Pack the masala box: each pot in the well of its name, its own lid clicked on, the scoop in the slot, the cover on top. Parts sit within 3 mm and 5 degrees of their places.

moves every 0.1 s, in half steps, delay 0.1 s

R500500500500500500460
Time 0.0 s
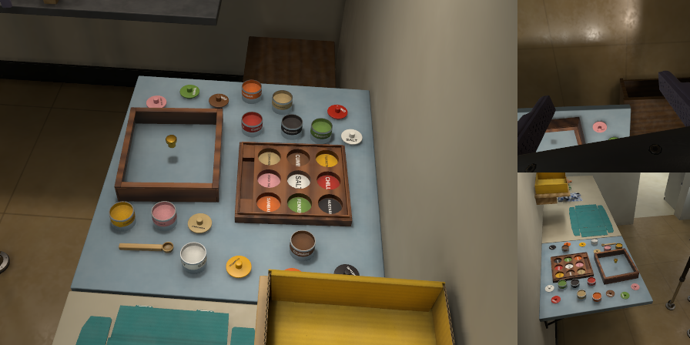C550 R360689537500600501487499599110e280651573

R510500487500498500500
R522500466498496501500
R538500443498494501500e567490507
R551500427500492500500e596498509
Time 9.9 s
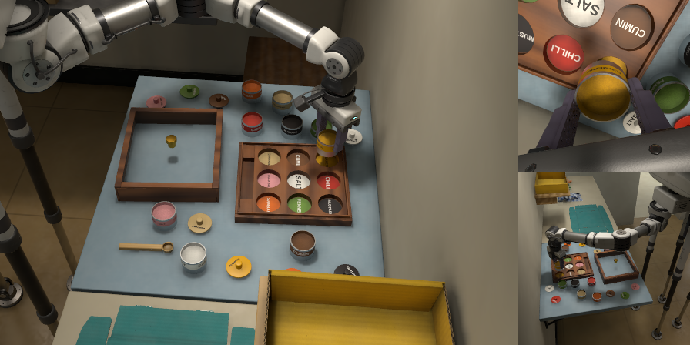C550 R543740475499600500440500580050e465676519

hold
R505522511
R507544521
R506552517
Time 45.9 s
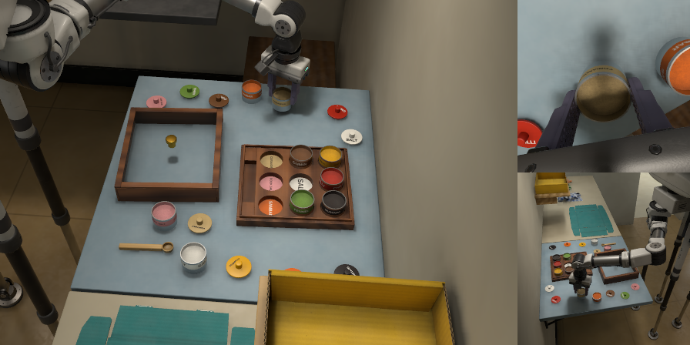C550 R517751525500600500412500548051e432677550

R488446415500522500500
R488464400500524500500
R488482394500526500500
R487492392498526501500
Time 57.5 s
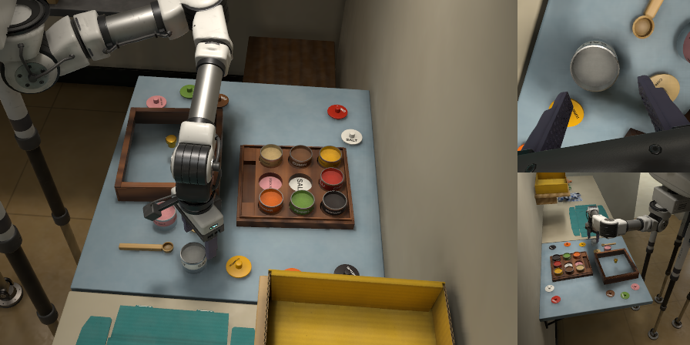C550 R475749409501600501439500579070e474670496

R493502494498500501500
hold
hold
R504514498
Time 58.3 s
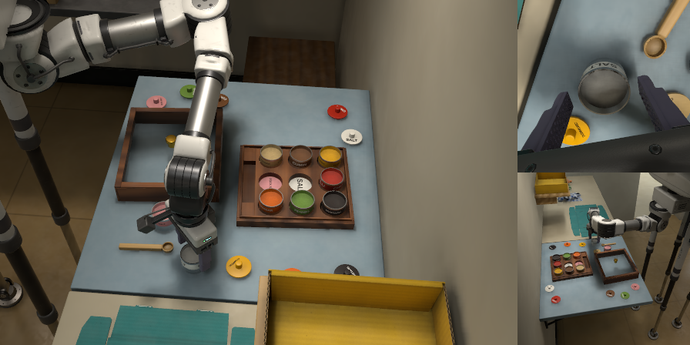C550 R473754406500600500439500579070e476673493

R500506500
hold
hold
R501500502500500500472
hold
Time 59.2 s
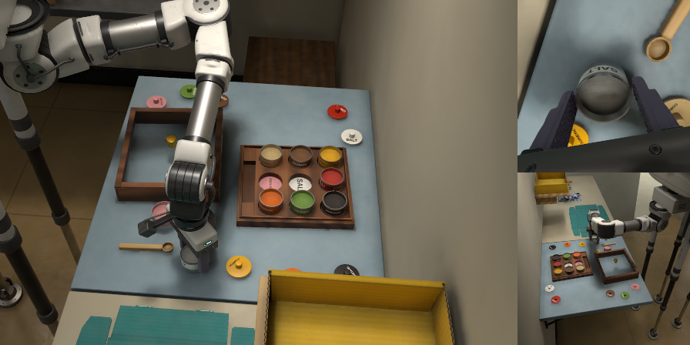C550 R473756406500600500439500579052e476674493

hold
hold
R503486503
R508462507
R523444522
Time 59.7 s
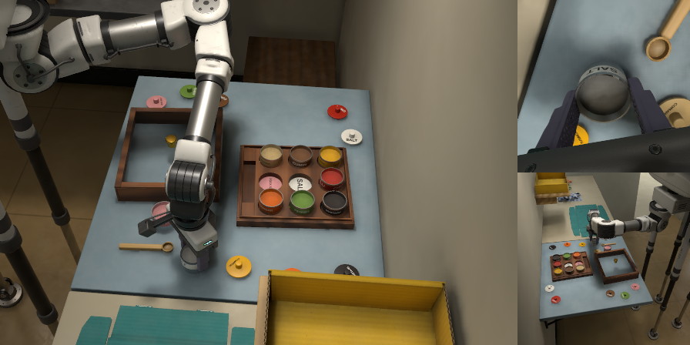C550 R473755406500600500439500579051e476674493

R546438543500496500500
R565448561
R573466570500496500500
R580482576500496500500
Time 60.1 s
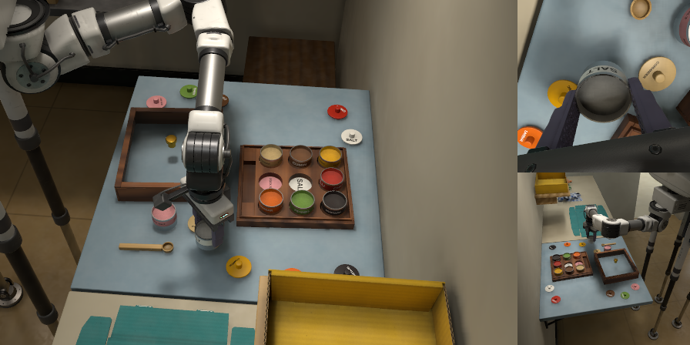C550 R482743415500600500438500578051e472668503

R580492576500496500500
R580498576500496500500
R581500578502494499500
R581500578
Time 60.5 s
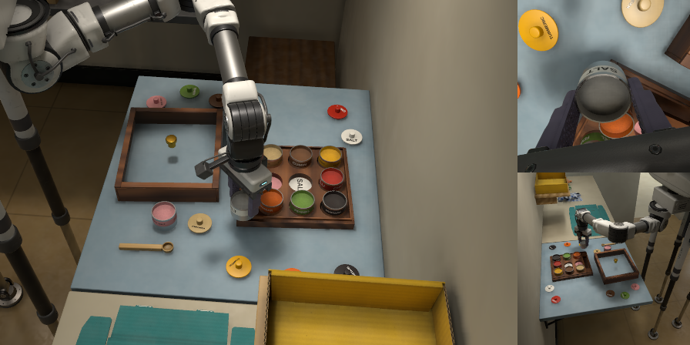C550 R499741431500600499435500576051e466668514

R581502578500496500500
R580502576499496498500
R580504576501496497500
R569506566502496499500
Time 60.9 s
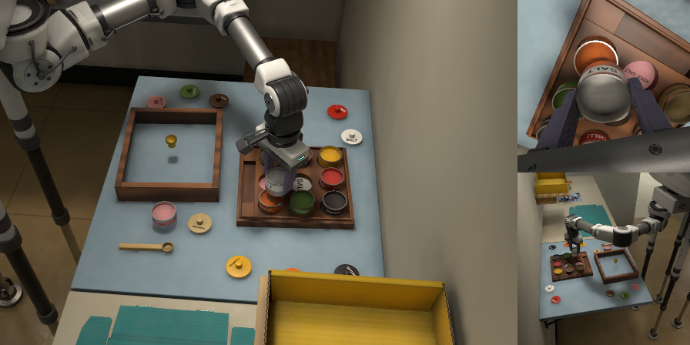C550 R516741448500600499433500574051e463670520

R551508550
R530506528
R512502512
R503500501
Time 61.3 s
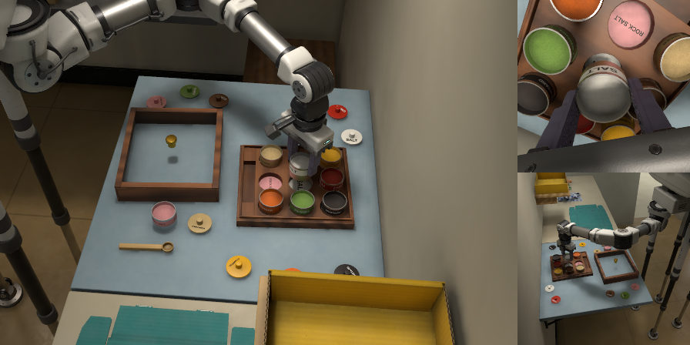C550 R528743459500600500431500573051e463672521

R499500498500498500500
hold
hold
R500512496
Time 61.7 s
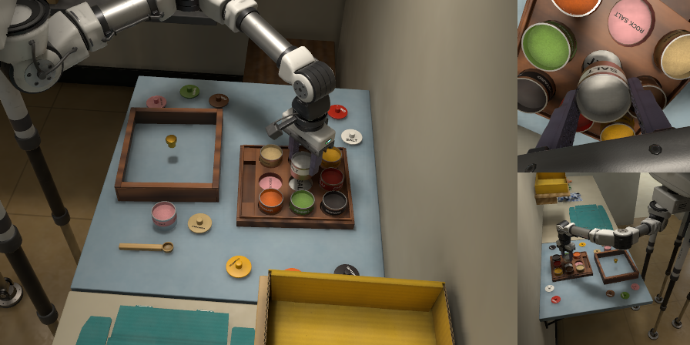C550 R528743459500600500431500572051e463672521

R499528494
R500540496
R500542500
R500538500
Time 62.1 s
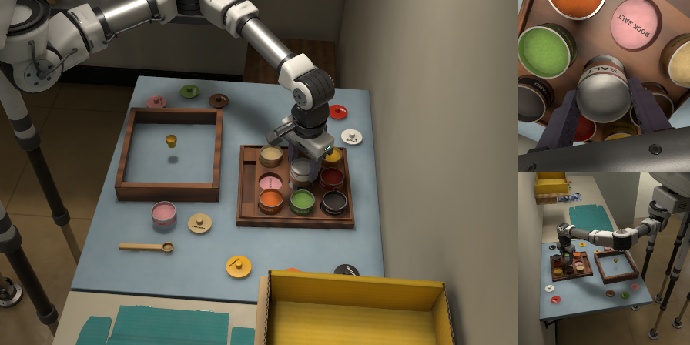C550 R528748458500600500431500572051e464675520

R500530500
R500516500
hold
hold
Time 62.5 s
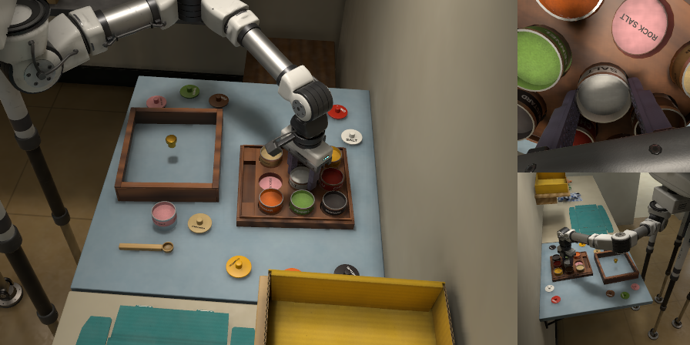C550 R528754459500600500431500572051e465678520

R500502500500500500519
hold
hold
hold
hold
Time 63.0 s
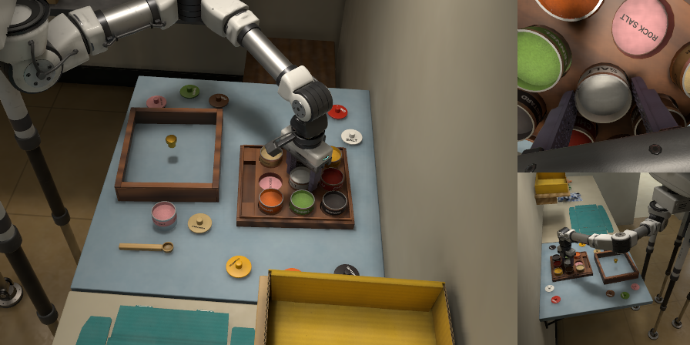C550 R528754459500600500431500572065e465678520

hold
R499486498
R497464499
R480452494
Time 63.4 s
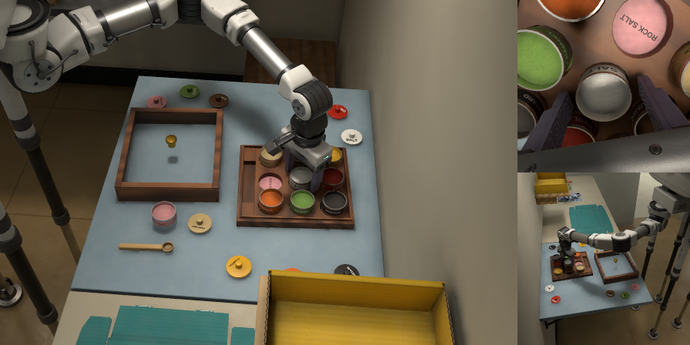C550 R528753458500600500431500572070e464678520

R449456483
R422470473
R409486468
R406496466
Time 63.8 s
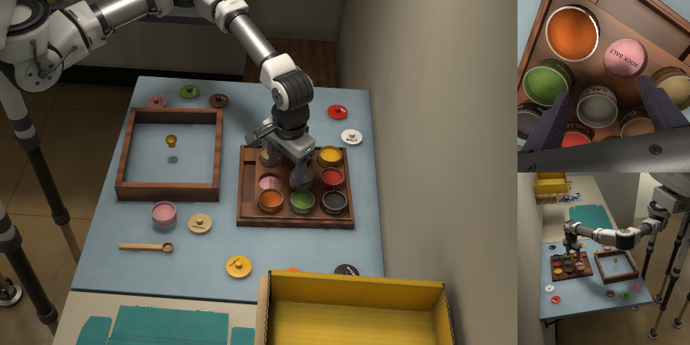C550 R516745454500600500431500572070e461672523

R403500465
R403500465
R404500466e493496508
R404500466
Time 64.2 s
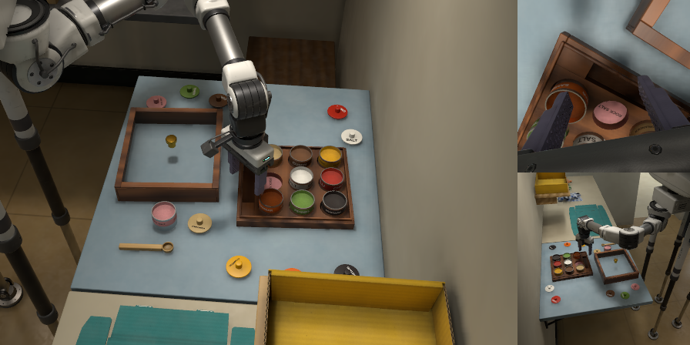C550 R495744446501600500431500572070e458668527

R404500466
R404500466
R404502466
R406506466
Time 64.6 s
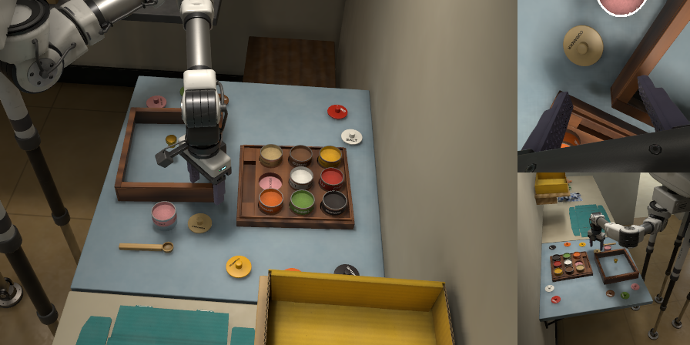C550 R474745439501600500431500572070e458666526

R408512467
R422518473
R448522482
R472518491
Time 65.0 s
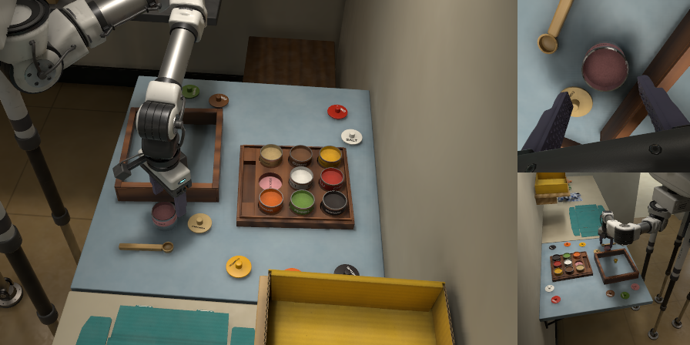C550 R456748433501600500431500572070e462666521

hold
hold
hold
R501516497
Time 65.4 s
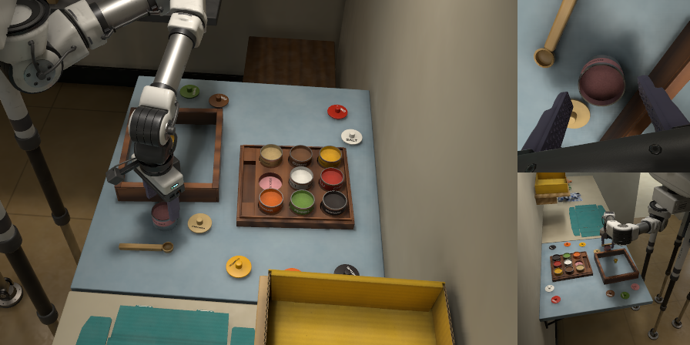C550 R454749432500600500431500572070e463667519

R503530497
R504534498
R503530501
R500518500
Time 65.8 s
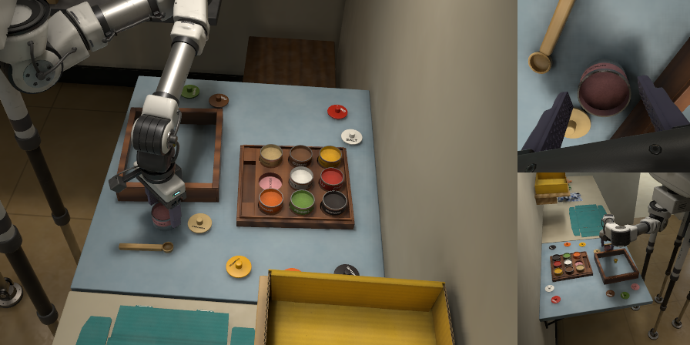C550 R455755432500600500431500572070e465670518

hold
hold
hold
R500500500500500500472
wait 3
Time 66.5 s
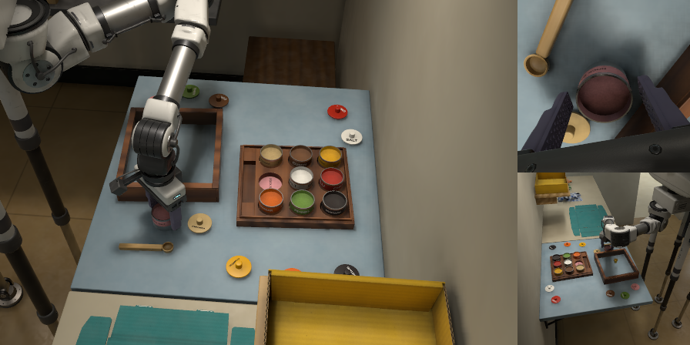C550 R455757432500600500431500572070e465671517

hold
hold
hold
hold
R501488502
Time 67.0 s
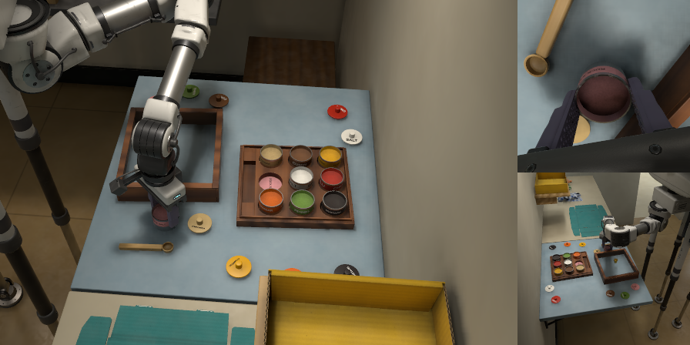C550 R455757432500600500431500572051e465671517

R503468501
R514446507
R531430515
R553434525
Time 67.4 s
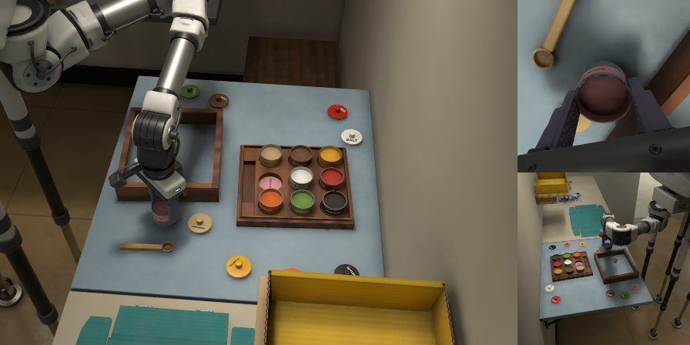C550 R456750432500600500431500572051e463667519

R572454534
R585476539
R589492541
R591498542
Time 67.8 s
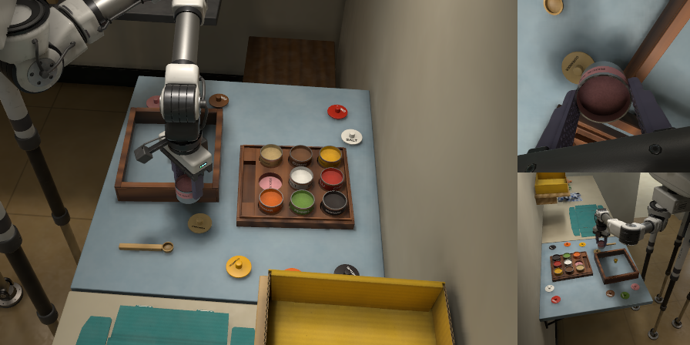C550 R470740439500600500431500572051e457663527

R591500542
R589502541
R589504541
R589504541
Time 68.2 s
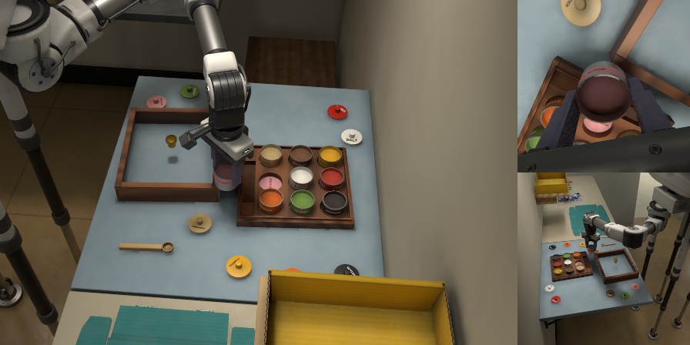C550 R489739448499600500431500572051e454665530

R586506540
R572510534499502498500
R552514523
R530512513
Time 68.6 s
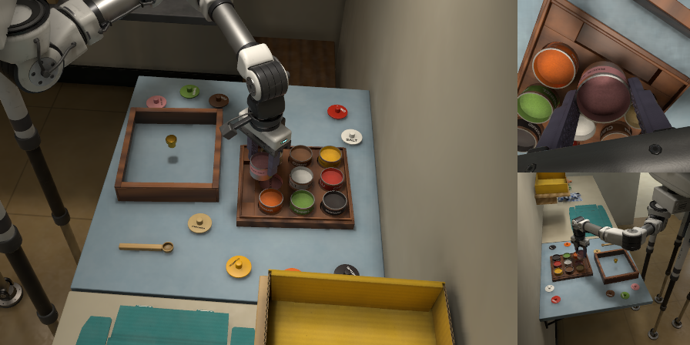C550 R507741457499600500431500573051e456669530

R513506505
hold
hold
hold
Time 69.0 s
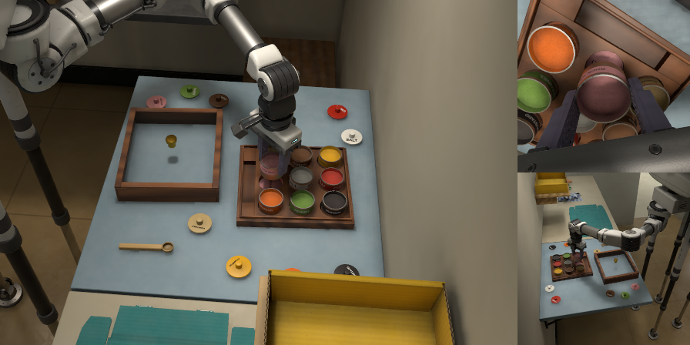C550 R511743458500600500432500573051e456670529

R498514501
R498530501
R498540501
R500542500
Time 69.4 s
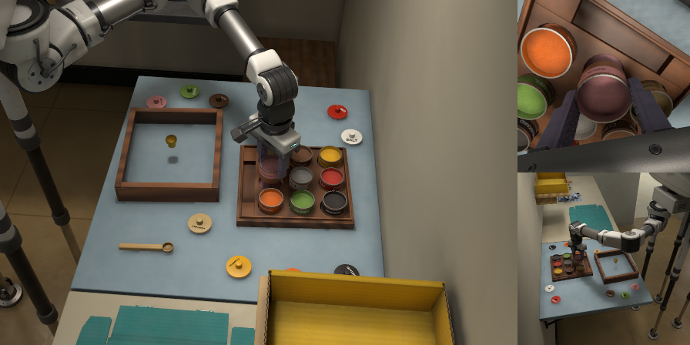C550 R511747459500600500431500573051e457672529

R499538498
R499530498
R500516500
hold
